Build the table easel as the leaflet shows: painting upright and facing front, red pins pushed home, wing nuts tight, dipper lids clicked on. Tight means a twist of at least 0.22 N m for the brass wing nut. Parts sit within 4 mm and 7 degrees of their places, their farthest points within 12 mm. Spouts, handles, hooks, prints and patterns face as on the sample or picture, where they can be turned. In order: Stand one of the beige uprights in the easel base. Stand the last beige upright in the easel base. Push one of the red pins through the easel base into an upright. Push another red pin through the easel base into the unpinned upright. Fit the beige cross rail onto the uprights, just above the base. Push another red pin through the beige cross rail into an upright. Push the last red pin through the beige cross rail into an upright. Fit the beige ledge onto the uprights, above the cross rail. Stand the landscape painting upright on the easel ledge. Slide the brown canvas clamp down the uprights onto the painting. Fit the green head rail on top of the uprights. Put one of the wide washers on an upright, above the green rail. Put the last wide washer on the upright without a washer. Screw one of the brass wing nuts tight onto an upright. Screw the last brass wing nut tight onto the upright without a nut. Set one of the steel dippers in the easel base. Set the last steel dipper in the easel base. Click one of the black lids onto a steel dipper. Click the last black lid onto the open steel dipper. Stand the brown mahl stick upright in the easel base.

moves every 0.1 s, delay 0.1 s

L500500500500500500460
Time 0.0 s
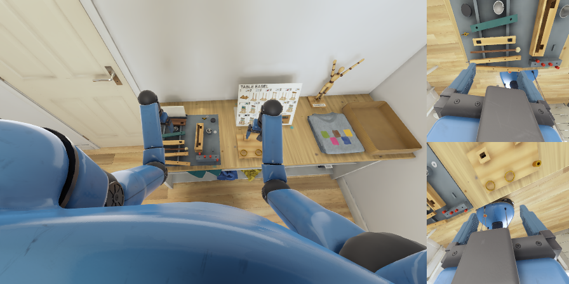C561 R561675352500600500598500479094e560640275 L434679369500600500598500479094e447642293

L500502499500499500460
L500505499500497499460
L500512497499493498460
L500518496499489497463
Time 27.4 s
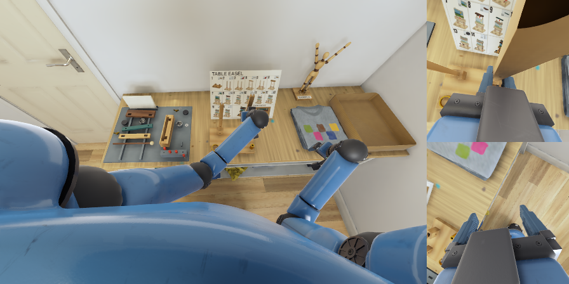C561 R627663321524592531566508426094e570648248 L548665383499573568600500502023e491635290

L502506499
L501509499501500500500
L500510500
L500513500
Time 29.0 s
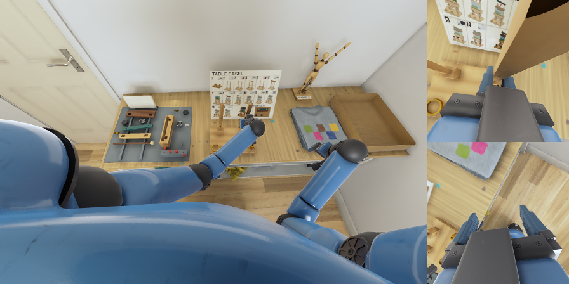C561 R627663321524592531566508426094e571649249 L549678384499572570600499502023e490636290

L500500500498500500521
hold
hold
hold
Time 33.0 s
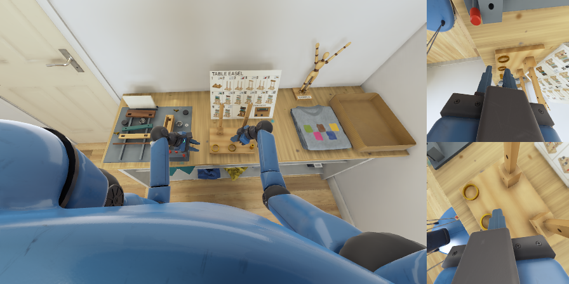C561 R531697363445582519535502594000e560642271 L482685344564576513510475596027e454650257

R498509506502495500500 L478498493491490489500
R499506502 L477498493490489489500
L477499492491490489500
R500500500500500499500 L479505493492491490500
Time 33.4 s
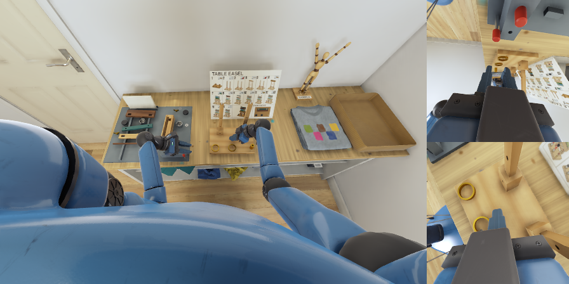C561 R530700366444581516528500596000e561639277 L471684340575565514491490599027e454650257

L482510495493492491500
R500499500500500500500 L489513497495495494500
L495513498498498497500
R501500500 L499508499
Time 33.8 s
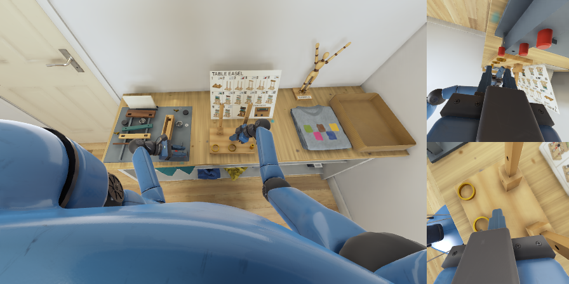C561 R530700366444581516528500596000e561639277 L465688339580557516481499598027e453650257

hold
hold
hold
hold
L499506500
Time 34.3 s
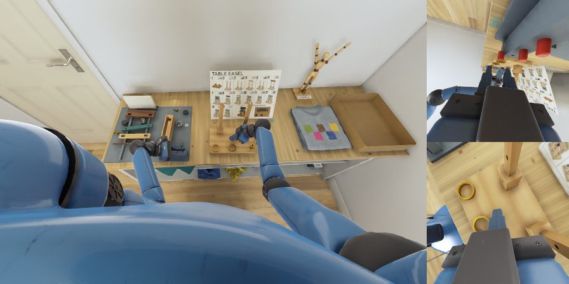C561 R530700366444581516528500596000e560639277 L465690338581557516480500598027e453650258

L499511500499500501500
L499513500
L499512500
L500508500
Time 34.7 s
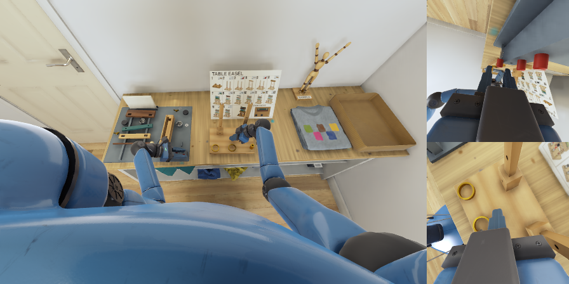C561 R530700366444581516528500596000e560639277 L464695338580558516480501598027e453650258

L500503500
hold
hold
L500500500500500500473
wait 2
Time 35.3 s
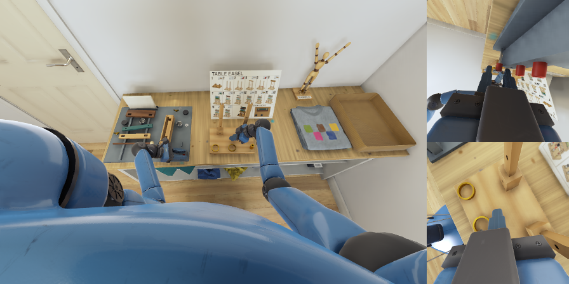C561 R530700366444581516528500596000e560639277 L464696338580558516480501598027e453650258

L500499500
hold
hold
L500499500
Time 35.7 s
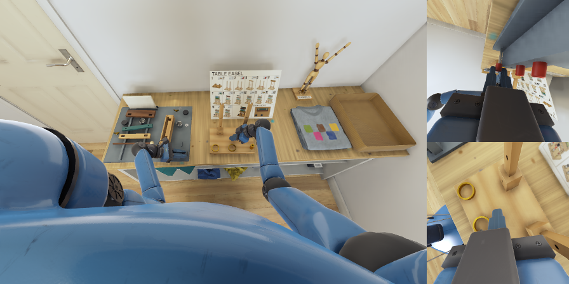C561 R530700366444581516528500596000e561639277 L464696338580558516480501598012e453650258

L500493500
L500486500
L500478500
L501472500501501501500
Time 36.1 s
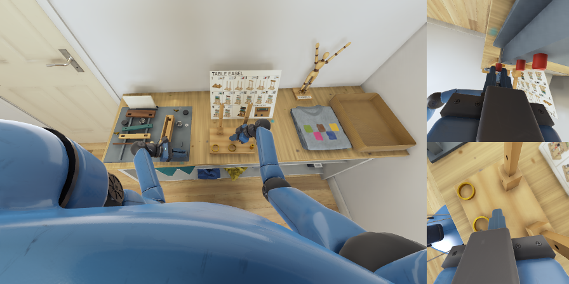C561 R530700366444581516528500596000e561639277 L464693338580558516480501598012e453650258

L505473501503503503500
L509479503505506506500
L513491504506509509500
L514503504508511511500
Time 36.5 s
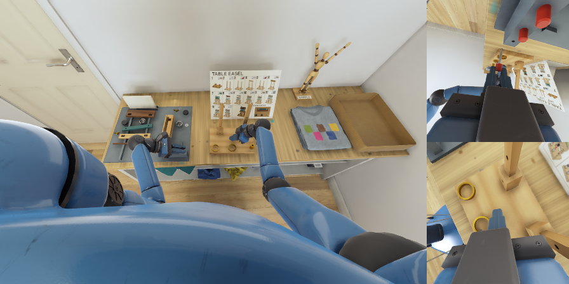C561 R530700366444581516528500596000e561639277 L466682339577561515485495599012e453650258

L514509504509511512500
L513510504509511512500
L513509505508511511500
L513508505508512511500
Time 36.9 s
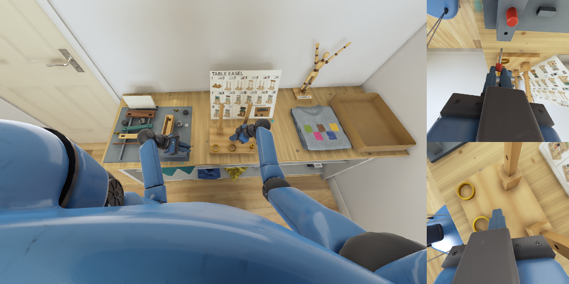C561 R530700366444581516528500596000e560639277 L473685341568573511504482598012e453650258

L513508505509512511500
L514507506509511511500
L514506506509511511500
L513505506509511511500
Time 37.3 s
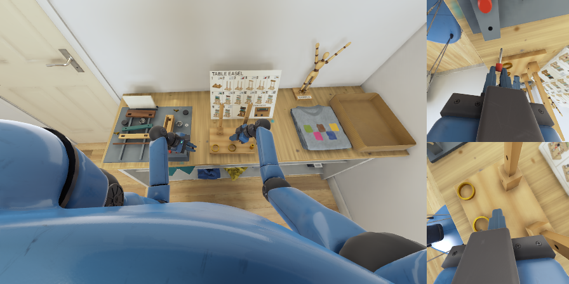C561 R530700366444581516528500596000e561639277 L479689343556582510525472593012e454650259

L513504506509511511500
L514504507509511511500
L514504507509512512500
L514504506509512511500
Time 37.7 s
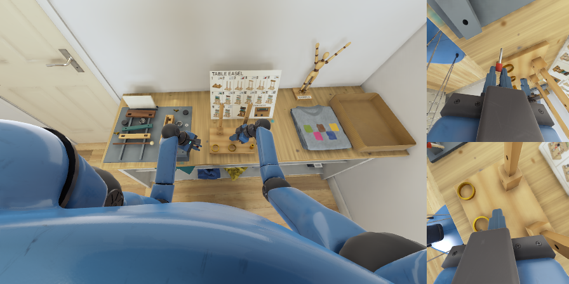C561 R530700366444581516528500596000e561639277 L485691347543589513546466582012e454650260

L514503506509511511500
L513503506509511511500
L513504506509511511500
L513504506509511510500
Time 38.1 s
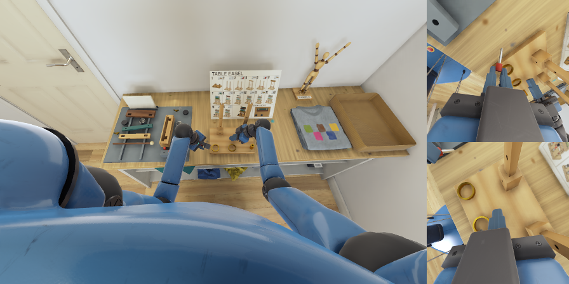C561 R530700366444581516528500596000e560639277 L491693349529594519565466568012e455650261

L513504506509512510500
L513504505509512511500
R500505500 L513504505509511511500
R500510499 L513504505509511511500
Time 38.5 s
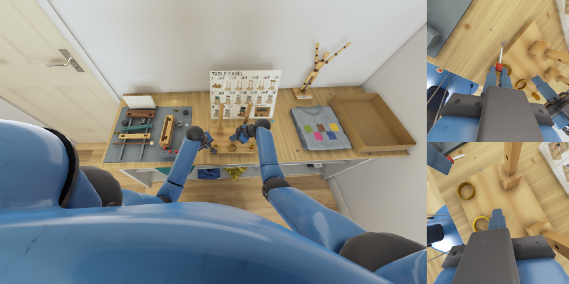C561 R530700366444581516528500596000e561639277 L497695352518594528581470550012e456650262

R499512497 L513504505509512511500
R500512496 L514503505509512511500
R500512495500499500500 L515503505509511511500
R500514494 L515502505509511511500
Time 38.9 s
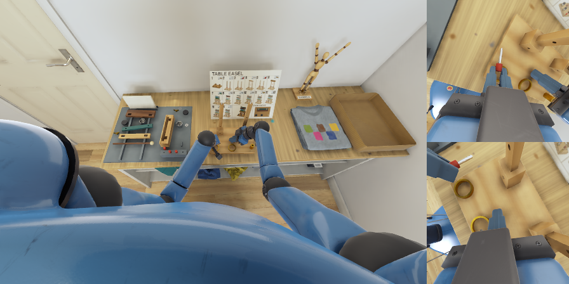C561 R530704365444581517528500596000e560639277 L502697354508592538593480531012e458650263

L516503507509512510500
R500515494 L517505508509512510500
L517508509508510510500
L515512510507509508500
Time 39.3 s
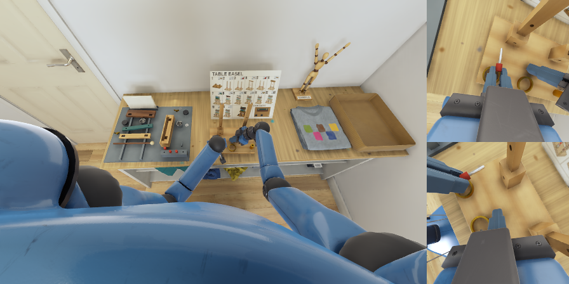C561 R530704366443580518528498596000e561639278 L509698357502587549599490514012e460650265

L510513511505506505500
L504512509502503502500
L501507505
L501506504
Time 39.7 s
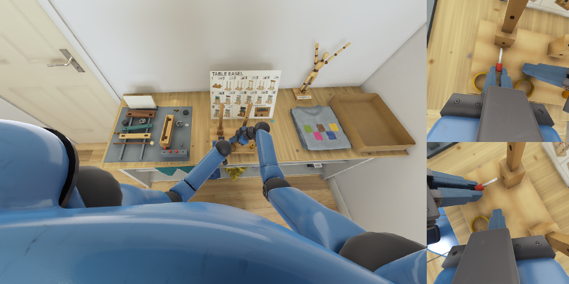C561 R530704366443580518528498596000e561639278 L514702361498582557600501502012e463649268

hold
hold
L501506507499500499500
L502507510498500499500
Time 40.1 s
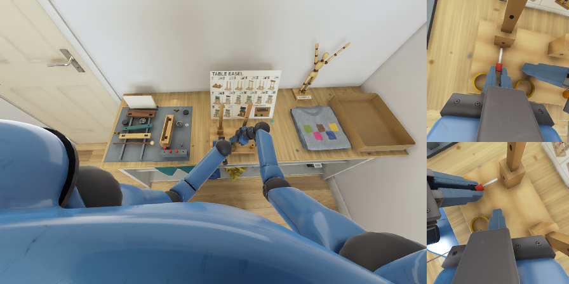C561 R530704367443580519528497596000e561639279 L514702361498582557600501502012e463649268

L502507514
L502508516500501499500
L500506514
L500502511
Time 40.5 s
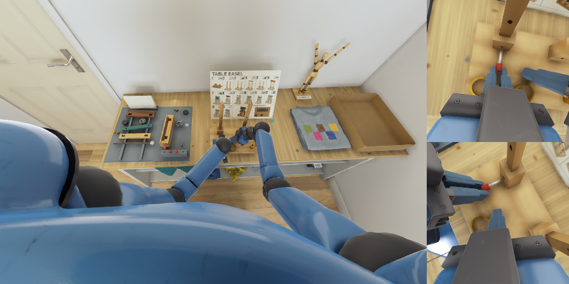C561 R530704367443580519528497596000e561639278 L515704364498583556600501502012e465649271

L500502515500500500500
L500502519
L500501523
L500501525
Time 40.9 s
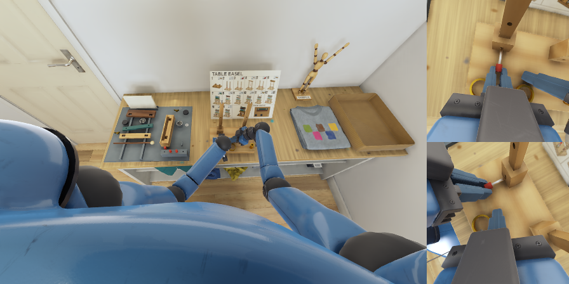C561 R530704367443580519528497596000e561640279 L514704367499584554600501501013e466648274

L500501526
L500501526
L500502520
L500501517
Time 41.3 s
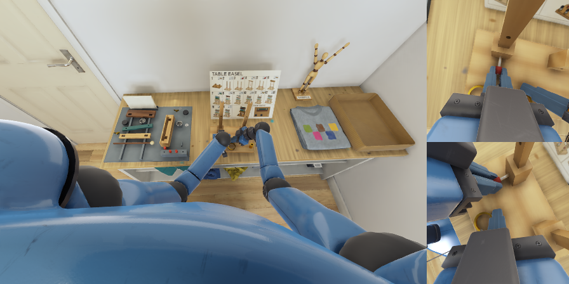C561 R530704366444581518528498596000e561640278 L514704373499584555600501501012e468647277

hold
L499501514
L499501512
hold
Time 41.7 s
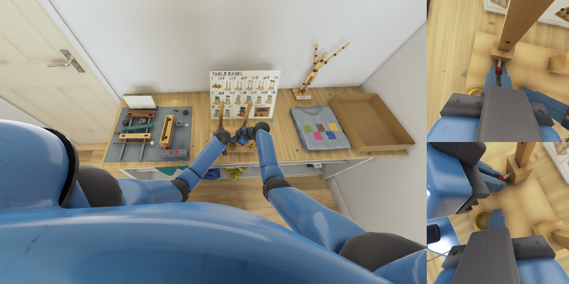C561 R530704366444581518528498596000e561639279 L514704375499584554600501501012e469647279

L499501511
R498516495 L499501513
R498516494 L499501516
hold
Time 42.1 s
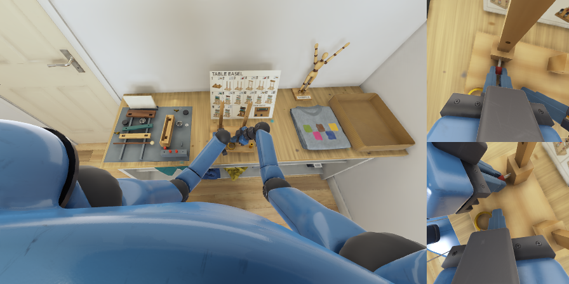C561 R530704367444581518528498596000e561640279 L514704375499584554600501501012e469647279

hold
hold
hold
R498517492 L499501516
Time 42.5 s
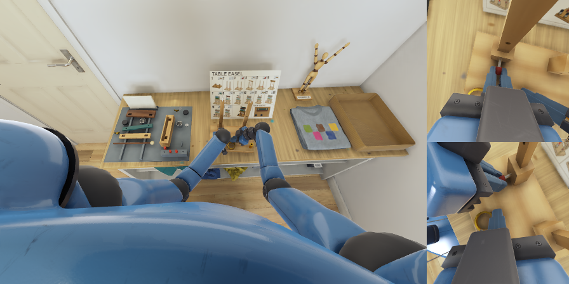C561 R530704367444580519528497596000e561640278 L514704375499584554600501500012e469647280

R498518491 L499501518
L499501518
R499518490
hold
hold
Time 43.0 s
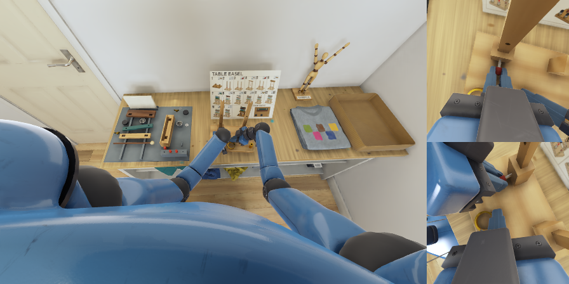C561 R530704367444580520528496596000e561640278 L515704376499585553600501500012e470646281

L498501514
L498501511
L498501509
L498501507502499500515
L498501506
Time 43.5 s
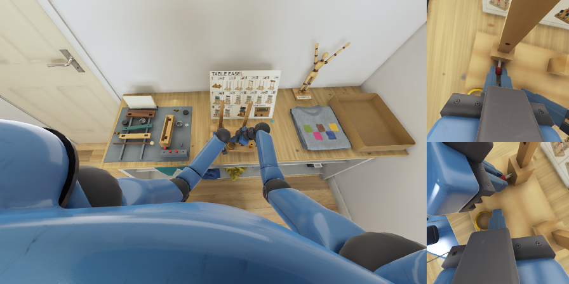C561 R530704366443580520528496596000e561640277 L514704375499584554600501500012e469646280

hold
L498501506502498500500
hold
hold
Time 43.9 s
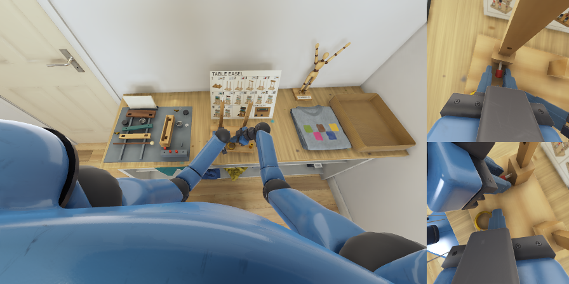C561 R531704366443580519528497596000e561640277 L514704376499584555600500501027e469646279

hold
L501501501500500500500
hold
L500501501
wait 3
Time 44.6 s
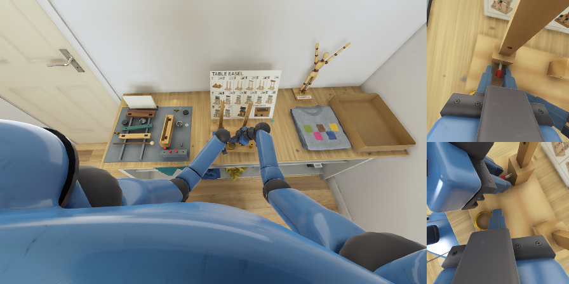C561 R531704366443580519528497596000e561640277 L514704376499583555600500501027e469646279

L501502502
L502502502
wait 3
L500502500500501500500
L500501499500502500500
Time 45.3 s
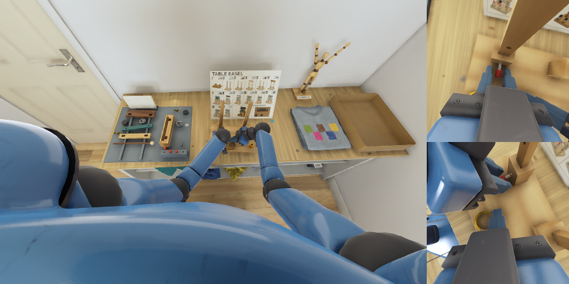C561 R531704366443580519528497596000e561640277 L514704376499583555600500501027e469646279

L501501498501503500500
L501501498501504500500
L501500498501503500500
L500500498501502500500
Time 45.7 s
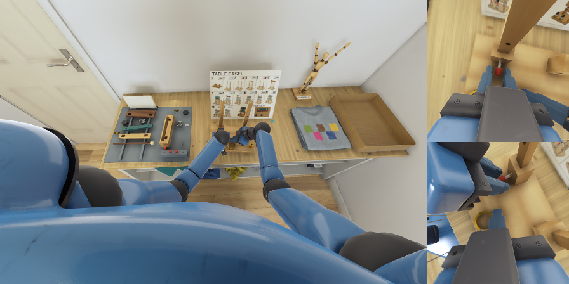C561 R531704366443580519528497596000e561640277 L515704375502582557600500497027e468647277

hold
L501501501
hold
hold
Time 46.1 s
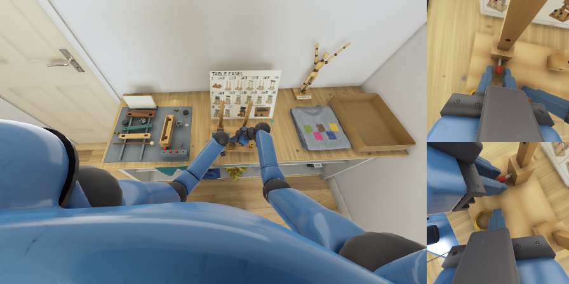C561 R531704366443580519528497596000e561640277 L514704374503582557600500495027e467647276

L500501502499501500473
hold
L500501501500500500500
hold
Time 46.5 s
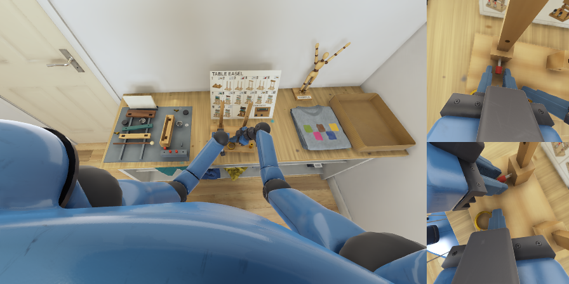C561 R531704366443580519528497596000e561640277 L514704374503582557600500494020e467647276

hold
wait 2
L501501501499500500500
L501500501498500500500
L500500501497500500500
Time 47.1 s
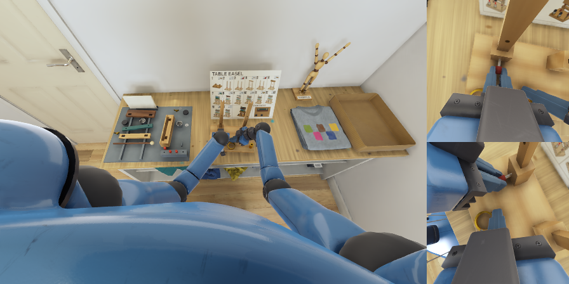C561 R531704366443580519528497596000e561640277 L514704374503582557600500495012e467647276

L500500501497500500500
L500500501497500501500
L500500501497500501500
L500500501497500500500
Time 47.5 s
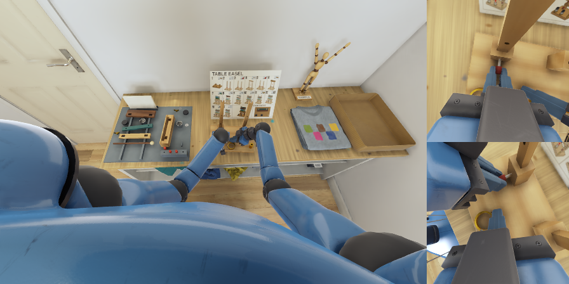C561 R531704366443580519528497596000e561640277 L514703374503584554600500495012e468647277

L500500501497500500500
L500500501497500500500
hold
L500500502498499500500
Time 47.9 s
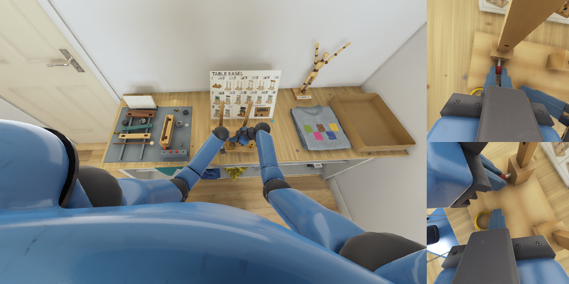C561 R530704366443580519528497596000e561640277 L514703374503587550600500494012e469647279

L500500502497499501500
hold
hold
L500501505500500500500
L500501508
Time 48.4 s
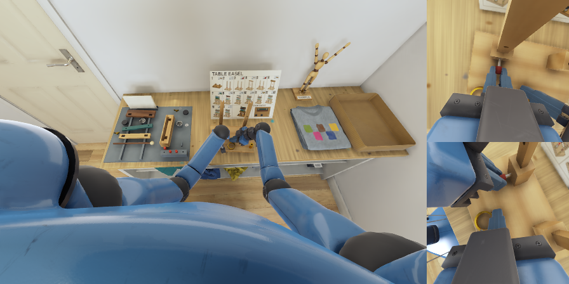C561 R530704366443580519528497596000e561640277 L514703374502588547600500495012e469646280

L501501511
L501501515
L501500517
L501500516
